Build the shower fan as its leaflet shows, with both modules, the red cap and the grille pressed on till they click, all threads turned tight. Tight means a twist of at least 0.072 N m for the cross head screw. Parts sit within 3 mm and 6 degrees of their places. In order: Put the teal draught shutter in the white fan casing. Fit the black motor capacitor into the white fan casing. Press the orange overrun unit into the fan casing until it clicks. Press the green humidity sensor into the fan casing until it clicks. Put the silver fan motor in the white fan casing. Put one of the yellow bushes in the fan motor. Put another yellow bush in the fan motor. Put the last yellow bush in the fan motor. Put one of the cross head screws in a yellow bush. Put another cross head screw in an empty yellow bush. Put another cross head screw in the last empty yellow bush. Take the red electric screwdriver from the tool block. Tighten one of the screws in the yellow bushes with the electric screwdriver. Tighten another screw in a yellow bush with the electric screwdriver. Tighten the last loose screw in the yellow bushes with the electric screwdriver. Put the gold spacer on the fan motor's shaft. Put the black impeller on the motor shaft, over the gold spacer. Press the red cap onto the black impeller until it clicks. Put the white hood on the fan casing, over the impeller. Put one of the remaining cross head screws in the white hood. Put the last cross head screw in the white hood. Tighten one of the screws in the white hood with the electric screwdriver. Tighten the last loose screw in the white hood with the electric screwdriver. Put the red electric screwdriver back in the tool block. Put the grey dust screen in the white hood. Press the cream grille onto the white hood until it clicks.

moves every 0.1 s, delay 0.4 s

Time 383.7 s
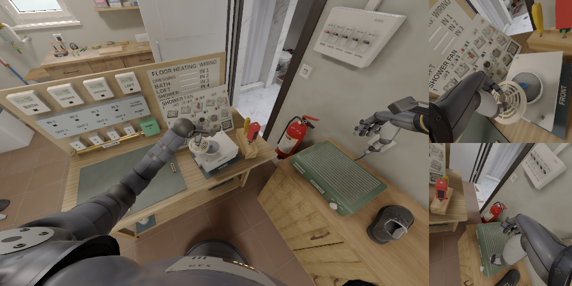C550 R613584322500600500528500596061t516509624i521585625m504585625r487585622l473587609e638552225 L483640370500600500481500402010t515471625i515436626m507455563r490458556l478459551e425619292 E508550

L500500500t500485496i503516495r499499500l500499500
hold
hold
hold
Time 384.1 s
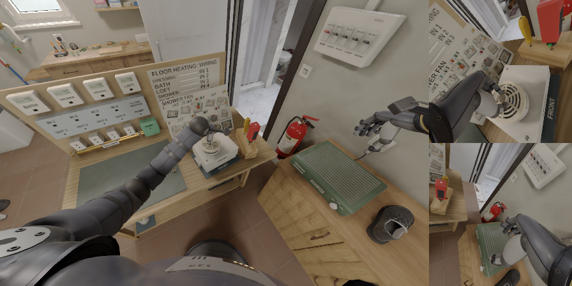C550 R613584322499600500528500596061t516509624i521585625m504585625r487585622l473587609e638552225 L495642372500600499478499402010t515471625i515436626m507455563r490458556l478459551e434618295 E508550

hold
hold
hold
hold
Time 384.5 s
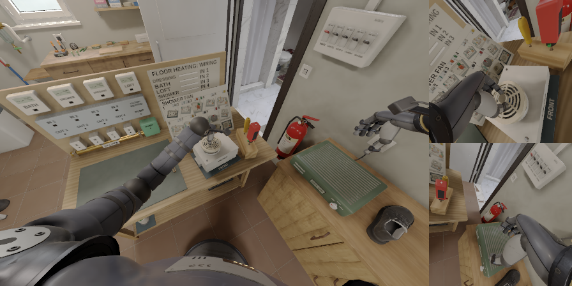C550 R613584322499600500528500596061t516509624i521585625m504585625r487585622l473587609e638552225 L495642372500600500478500402010t514471625i516436626m507455563r489457556l478458551e435618295 E508550

L500500499501500500500t502482494i502518493
L500501497t502481494i502519493
L500505498i503519493
L500508499
L500508499
L500507500
